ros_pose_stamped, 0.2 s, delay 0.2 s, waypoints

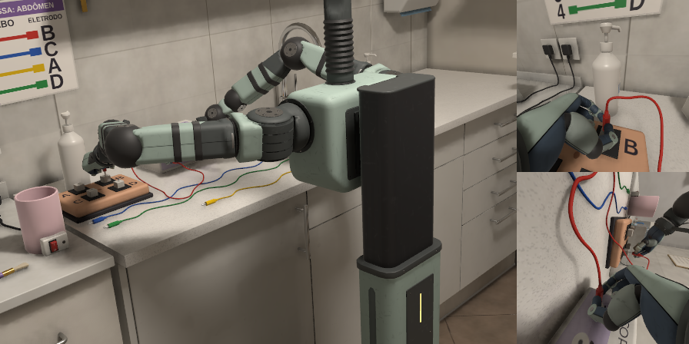R 645 97 38, 71 4 -70, -6 100 0, 2, tips 17 28 91, 15 47 91, 5 38 52, -9 36 47. L 645 316 79, 46 -56 -69, -78 -63 -2, 2, tips 17 -28 90, 16 -48 91, 5 -38 53, -8 -37 47. Base. Camera -902 1089 614, 72 -62 -33, -67 -74 -8
right_pose: {position: {x: 0.6446, y: 0.0972, z: 0.0385}, orientation: {x: -0.027, y: 0.922, z: 0.011, w: 0.387}}
right_gripper: {position: 0.0022}
right_thumb: {thumb_x: 0.0170, thumb_y: 0.0278, thumb_z: 0.0910}
right_index: {index_x: 0.0155, index_y: 0.0468, index_z: 0.0915}
right_middle: {middle_x: 0.0055, middle_y: 0.0385, middle_z: 0.0524}
right_ring: {ring_x: -0.0087, ring_y: 0.0365, ring_z: 0.0465}
left_pose: {position: {x: 0.6449, y: 0.3163, z: 0.0790}, orientation: {x: 0.827, y: -0.400, z: 0.360, w: 0.164}}
left_gripper: {position: 0.0018}
left_thumb: {thumb_x: 0.0172, thumb_y: -0.0284, thumb_z: 0.0904}
left_index: {index_x: 0.0158, index_y: -0.0475, index_z: 0.0913}
left_middle: {middle_x: 0.0052, middle_y: -0.0382, middle_z: 0.0525}
left_ring: {ring_x: -0.0083, ring_y: -0.0366, ring_z: 0.0471}
base: {forward: 0.0000, left: 0.0000, turn_left: 0.000}

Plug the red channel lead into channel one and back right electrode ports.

right_pose: {position: {x: 0.6551, y: 0.0962, z: 0.0381}, orientation: {x: -0.020, y: 0.922, z: 0.025, w: 0.385}}
right_gripper: {position: 0.0000}
right_thumb: {thumb_x: 0.0181, thumb_y: 0.0473, thumb_z: 0.0790}
right_index: {index_x: 0.0200, index_y: 0.0289, index_z: 0.0778}
right_middle: {middle_x: 0.0055, middle_y: 0.0389, middle_z: 0.0523}
right_ring: {ring_x: -0.0087, ring_y: 0.0355, ring_z: 0.0473}
left_pose: {position: {x: 0.6424, y: 0.3172, z: 0.0638}, orientation: {x: 0.834, y: -0.391, z: 0.360, w: 0.144}}
left_gripper: {position: 0.0000}
left_thumb: {thumb_x: 0.0172, thumb_y: -0.0477, thumb_z: 0.0782}
left_index: {index_x: 0.0194, index_y: -0.0296, index_z: 0.0782}
left_middle: {middle_x: 0.0052, middle_y: -0.0382, middle_z: 0.0526}
left_ring: {ring_x: -0.0082, ring_y: -0.0366, ring_z: 0.0472}
base: {forward: -0.0004, left: -0.0003, turn_left: 0.000}
